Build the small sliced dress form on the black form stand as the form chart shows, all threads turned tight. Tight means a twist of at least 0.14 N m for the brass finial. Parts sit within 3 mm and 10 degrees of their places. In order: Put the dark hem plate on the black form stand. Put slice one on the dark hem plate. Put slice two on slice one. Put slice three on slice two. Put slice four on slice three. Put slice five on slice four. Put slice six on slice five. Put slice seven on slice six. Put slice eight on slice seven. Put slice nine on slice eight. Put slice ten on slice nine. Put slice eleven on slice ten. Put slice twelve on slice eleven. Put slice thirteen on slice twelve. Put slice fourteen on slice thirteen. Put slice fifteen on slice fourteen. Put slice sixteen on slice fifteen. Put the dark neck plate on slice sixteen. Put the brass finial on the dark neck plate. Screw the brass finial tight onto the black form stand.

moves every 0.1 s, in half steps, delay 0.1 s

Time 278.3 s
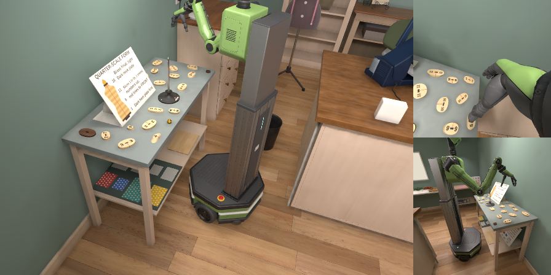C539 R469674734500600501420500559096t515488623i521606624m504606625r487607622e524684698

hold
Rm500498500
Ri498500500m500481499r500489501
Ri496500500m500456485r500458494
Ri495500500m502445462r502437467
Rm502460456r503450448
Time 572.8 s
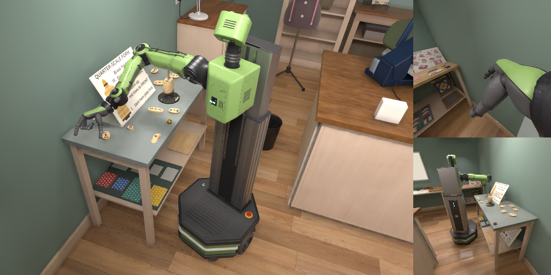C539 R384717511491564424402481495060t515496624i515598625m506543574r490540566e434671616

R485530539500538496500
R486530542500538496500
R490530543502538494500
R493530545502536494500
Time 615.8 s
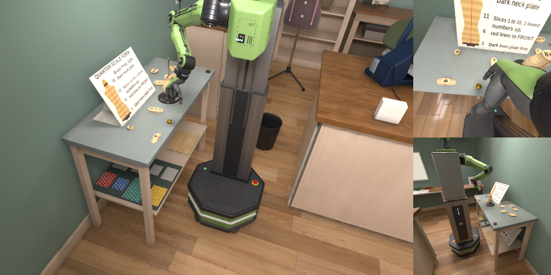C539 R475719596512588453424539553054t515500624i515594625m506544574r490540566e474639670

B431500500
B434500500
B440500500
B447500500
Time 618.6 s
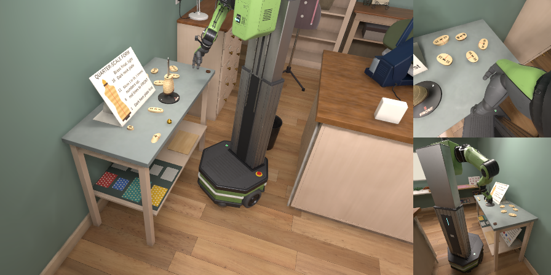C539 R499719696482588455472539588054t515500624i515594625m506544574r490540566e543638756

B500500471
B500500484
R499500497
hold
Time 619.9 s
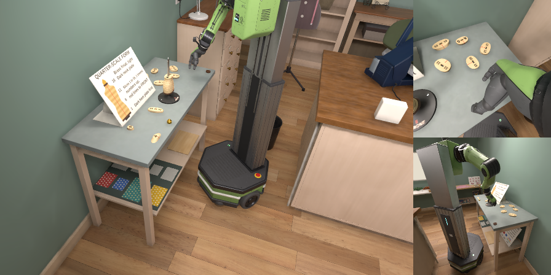C539 R487728704482585451457538582046t515505624i515589626m506543574r491540566e537636759

R413528535499466513500t500499500r500500501
R413522537499468513500m500500501r500500501
R414512539499468513500
R416504540499468513500
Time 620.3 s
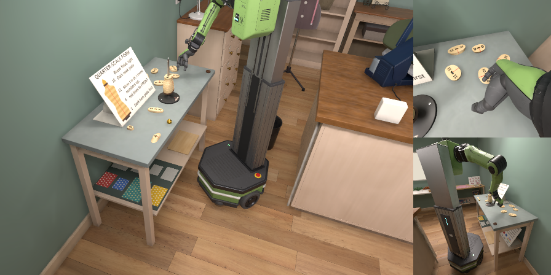C539 R470733712487584447436534569045t515506624i515588626m506544574r490540566e525633759

R417498543499468513500
R421490544501468513500
R422482547501468513500
R425474548501470513500
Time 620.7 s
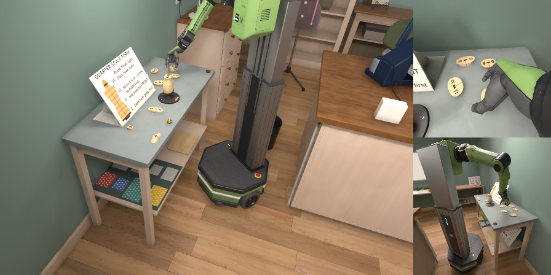C539 R453732721493583444419527551045t515505624i515588626m506544574r490540566e516629758

R429466550501470513500
R434460549501470513500
R436452548501470513500
R443446548502470511500
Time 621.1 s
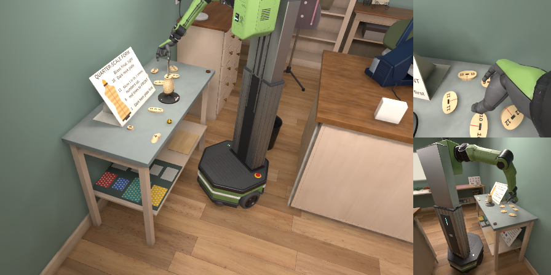C539 R439725731497583444407519532045t515505624i515588626m506544574r490540566e509625757

R446440550502470511500
R454438547502470511500
R465444536500476511500
R478456524499482508500
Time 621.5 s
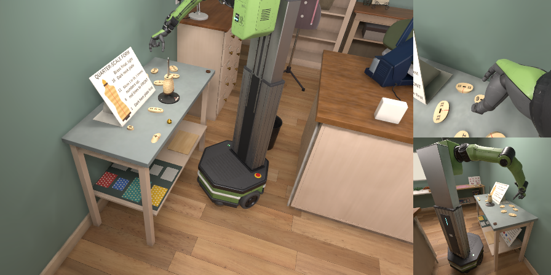C539 R429712741503584445401511512045t515505624i515588626m506544574r490540566e503621755

R490476513500490504500
hold
hold
hold
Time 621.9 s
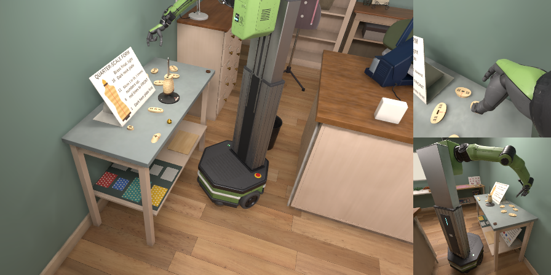C539 R427708744504584445400508506045t515505624i515588626m506544574r490540566e502620755

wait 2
R501506498e500508500
R501518498e500520500
R500534500e500534500
R497546501e502546501
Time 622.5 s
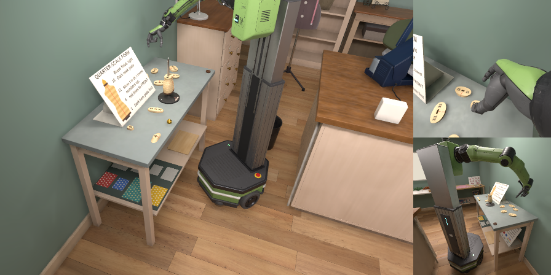C539 R427712743504584445400508506045t515505624i515588626m506544574r490540566e502624755

R497556501e504552501
R498558499e506554502
R498556499e504552501
R497550501e502548501
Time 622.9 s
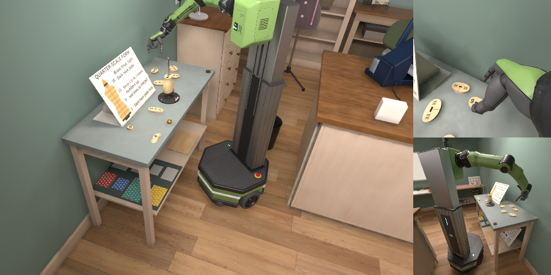C539 R427723743502584446400507507045t515505624i515588626m506544574r490540566e503635755

R497548501e500548500
R497548501e500546500
R497550501e500548500
R497550501e500548500
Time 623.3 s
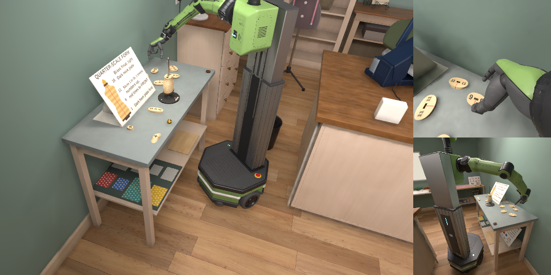C539 R427733743503584446400507507045t515505624i515588626m506544574r490540566e503645755

R497550501e502548501
R498546499e500546500
R496536499e496542499
R497522501e496526499
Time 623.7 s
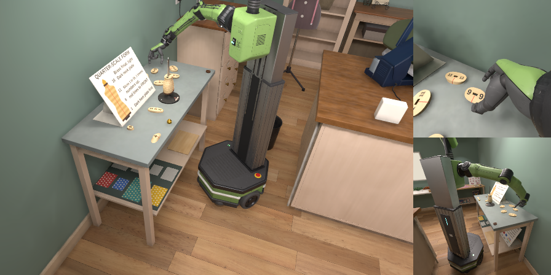C539 R427742743503584445401508506045t515505624i515588626m506544574r490540566e502654755

hold
hold
hold
hold
